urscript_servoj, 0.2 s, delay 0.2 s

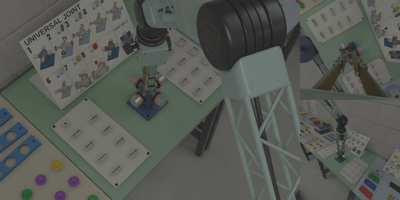R joints 25 47 90 0 43 101, 811 -360 153, 0 0 -100, 81 -59 0, 27. Torso joints 165. Base. Camera 293 255 1359, 33 -40 -86, -74 -68 3
servoj([0.4338, 0.8167, 1.5742, 0.0064, 0.7475, 1.7644])
rq_move(215)
set_torso([0.165])
set_base([0.000, 0.000, 0.0000])

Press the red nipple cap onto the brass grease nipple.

servoj([0.4493, 0.7190, 1.6386, -0.0048, 0.7842, 1.7569])
rq_move(153)
set_base([0.000, 0.000, -0.0002])
